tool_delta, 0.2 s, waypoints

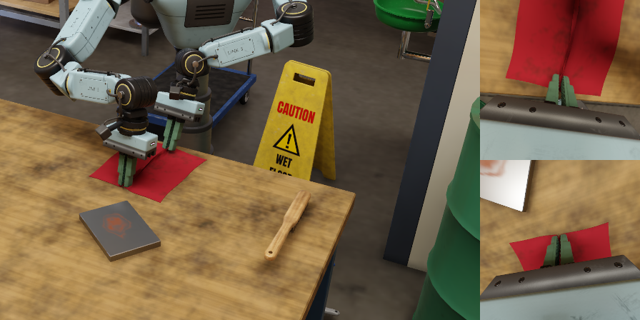R -189 869 1329, -9 98 -15, -90 -1 44, 5. L -104 867 1499, -19 91 -38, -90 0 44, 7. Camera 885, 4 51 86, 100 -8 0

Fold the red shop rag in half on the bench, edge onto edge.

R503499483500500500496 L508500485500500500498
